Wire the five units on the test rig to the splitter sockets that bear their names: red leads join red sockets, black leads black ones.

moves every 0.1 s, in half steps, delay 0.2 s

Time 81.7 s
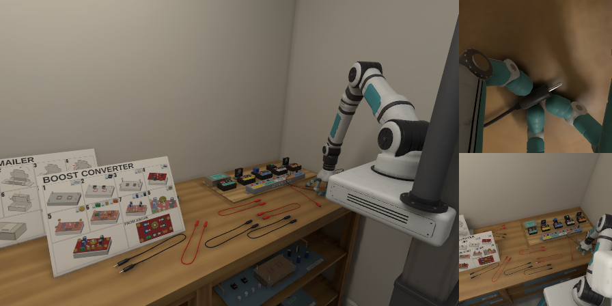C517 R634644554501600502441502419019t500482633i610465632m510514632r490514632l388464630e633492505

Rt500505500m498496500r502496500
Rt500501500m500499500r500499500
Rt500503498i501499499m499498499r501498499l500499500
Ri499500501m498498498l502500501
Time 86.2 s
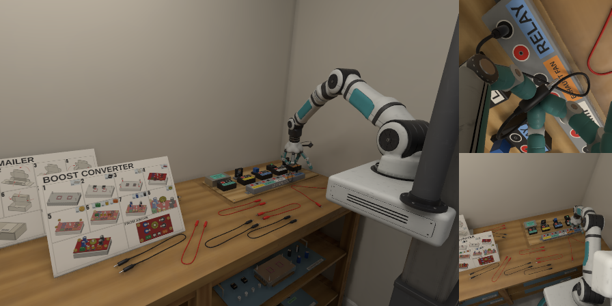C517 R596618600508599514420515442010t500487633i602467637m507511633r493511632l397466637e614499507

R463560526505528503500
R482550512503514502500
R496534502
R502528497
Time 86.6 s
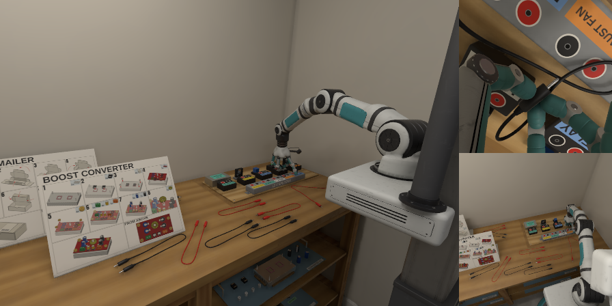C517 R584629608510599514407514467010t500487633i602467637m507511633r493511632l397467637e607519512

R504518493
R506506487
R507496483502500501500
R507490478
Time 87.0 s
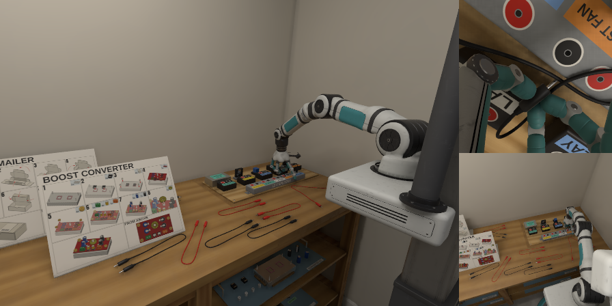C517 R585634607510599514406514468010t500487633i602467637m507511633r493511632l397467637e606524513

R506488480
R508490481
R506486487
R503480492
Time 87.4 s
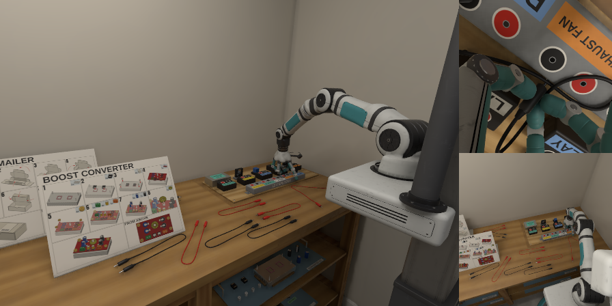C517 R586633604510598515406514468010t500487633i602467637m507511633r492510633l397467637e607518512

R499474497
R497470501500502500500
R488466504502514501500
R471460507504530505500
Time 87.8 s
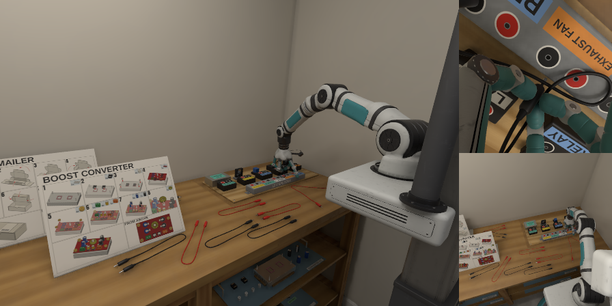C517 R586629603510598515406514468009t500488632i602467637m507510632r492511633l397467637e607513511

R452466511508550510500
R433480517511568512500
R424494519511576512500
R425498522512576515500
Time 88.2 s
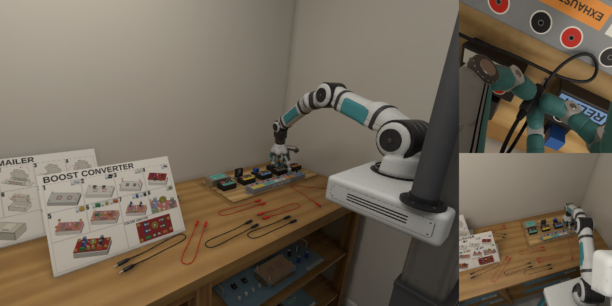C517 R578622605509598516401510496009t500488632i602467637m507510632r492511633l397466637e605512510

R437504518510566514500
R454514510508548510500
R475520505505528506500
R490518500502512504500
